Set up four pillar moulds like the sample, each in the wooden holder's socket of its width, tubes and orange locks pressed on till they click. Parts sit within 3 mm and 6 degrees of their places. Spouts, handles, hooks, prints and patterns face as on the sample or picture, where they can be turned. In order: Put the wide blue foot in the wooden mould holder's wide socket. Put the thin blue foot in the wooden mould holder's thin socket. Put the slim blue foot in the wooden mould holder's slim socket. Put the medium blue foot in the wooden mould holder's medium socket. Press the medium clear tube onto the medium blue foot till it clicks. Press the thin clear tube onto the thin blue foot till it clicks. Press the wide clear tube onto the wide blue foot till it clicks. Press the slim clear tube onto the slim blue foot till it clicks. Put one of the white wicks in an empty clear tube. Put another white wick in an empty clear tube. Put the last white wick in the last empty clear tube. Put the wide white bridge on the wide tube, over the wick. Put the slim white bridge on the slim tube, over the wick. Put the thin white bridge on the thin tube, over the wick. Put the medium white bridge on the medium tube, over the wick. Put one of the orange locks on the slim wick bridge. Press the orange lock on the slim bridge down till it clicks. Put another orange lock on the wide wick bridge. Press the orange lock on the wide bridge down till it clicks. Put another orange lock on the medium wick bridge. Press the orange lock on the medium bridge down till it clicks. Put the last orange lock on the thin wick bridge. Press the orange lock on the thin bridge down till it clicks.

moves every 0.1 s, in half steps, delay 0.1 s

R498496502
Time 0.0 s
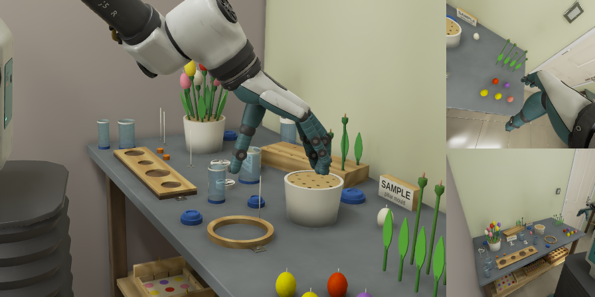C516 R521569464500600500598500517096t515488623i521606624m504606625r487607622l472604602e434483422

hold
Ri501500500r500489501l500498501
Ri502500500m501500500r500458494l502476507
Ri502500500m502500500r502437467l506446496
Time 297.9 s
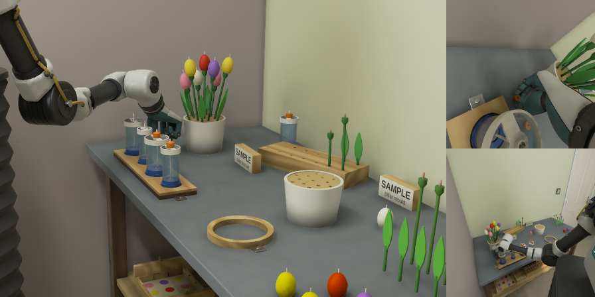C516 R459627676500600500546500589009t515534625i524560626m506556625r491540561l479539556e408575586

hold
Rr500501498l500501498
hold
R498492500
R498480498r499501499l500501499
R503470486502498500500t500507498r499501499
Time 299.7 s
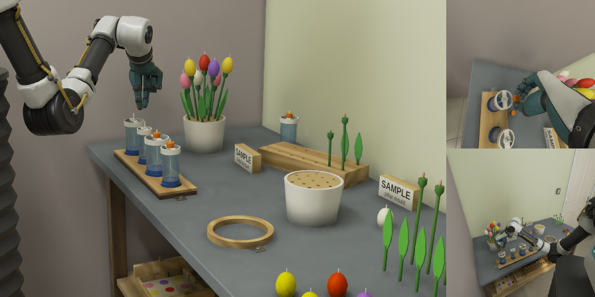C516 R446592663500600501510500600009t515534625i524560625m507556625r490542558l479541553e412578575

Rt501506498r500500501l500500501
Rm500498499
hold
hold
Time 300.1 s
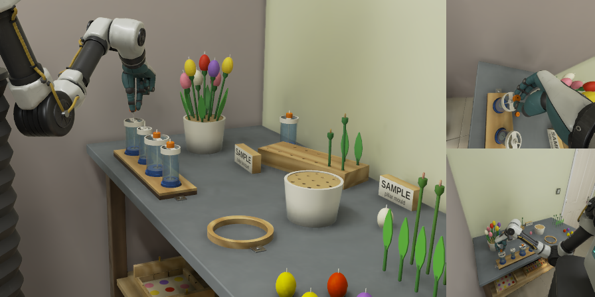C516 R443594663500600500509500600010t515534624i524560626m506556625r490542559l479541553e408579576

hold
R500504498504500502500
R502512496506500504500
R502518496
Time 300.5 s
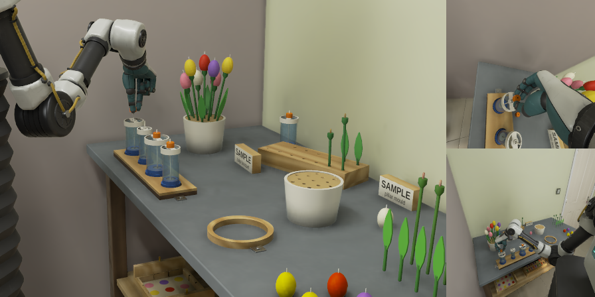C516 R443595663498600501509499600010t515534624i524560626m506556625r490542559l478541553e409579575

R500518498
R498518500
R496516502
hold
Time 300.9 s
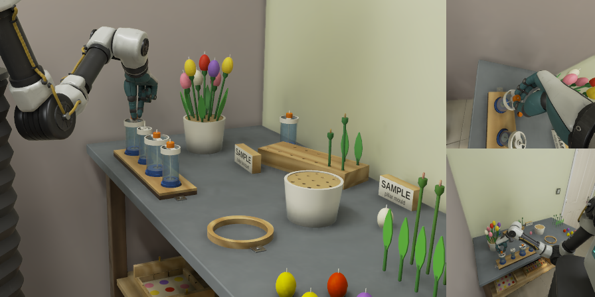C516 R444599662497600502509498600010t515534624i524560626m506556625r490542559l478541553e410580572

R498500500
hold
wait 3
Rt501503499i500498499m500499499
Rt500499500i500499500m500499500
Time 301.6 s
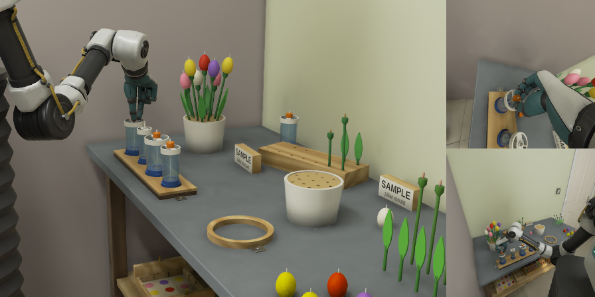C516 R443600663497600502509498600010t515534624i524560626m506556625r490542559l478541553e409580572

Rt500498500i500502500m500502500
Rt500496500i500505500m500505500
Rt500494500i500507500m500510500r500499502l500500501
Rt500496500i500505500r500499504l500498503
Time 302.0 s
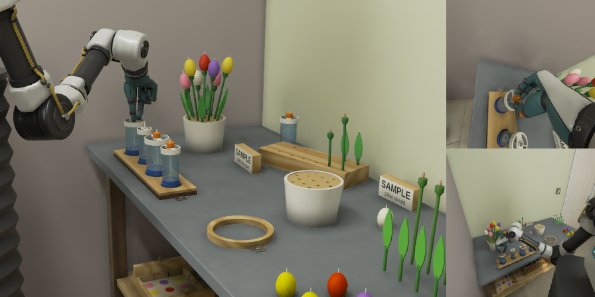C516 R443600662497600502509498600014t515531624i524562626m506558625r490542559l478541553e409580572

Rr500499505
Rr500499504l501499504
Rr500499503l501499502
Ri500499500r500500502l500500502
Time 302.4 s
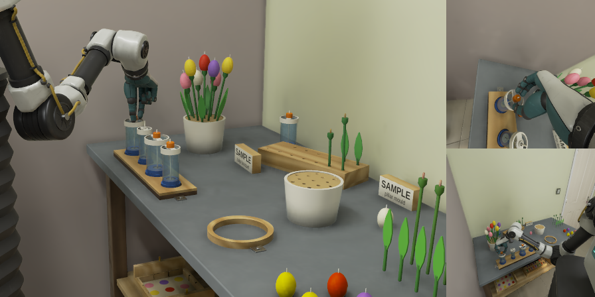C516 R443600662497600502509498600025t515527624i524567626m506566625r490541564l478539557e409580572

R498492500r500500501l500500502
R498484500
R496480498498500498500
R492482497496500496500
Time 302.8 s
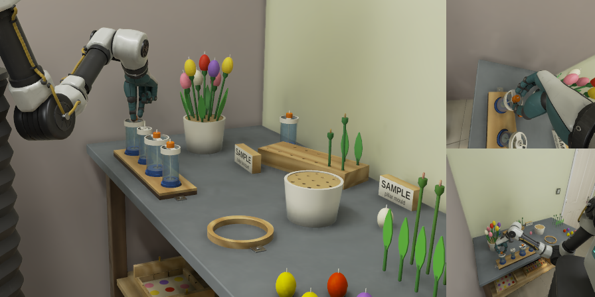C516 R443599663497600502509498600024t515527624i524566626m506567625r490540566l479539560e409580572

R490486497496500496500
hold
hold
R498496500
